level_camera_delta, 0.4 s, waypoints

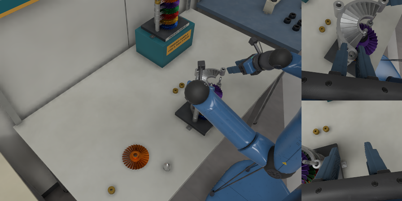R 362 817 833, -47 71 53, 75 0 66, 49. L 191 771 664, 25 71 66, 94 0 -35, 20. Base. Camera 1004, -1 78 62, 100 1 0

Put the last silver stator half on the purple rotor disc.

R500500500500500500500 L501524499501498500480 B500500500
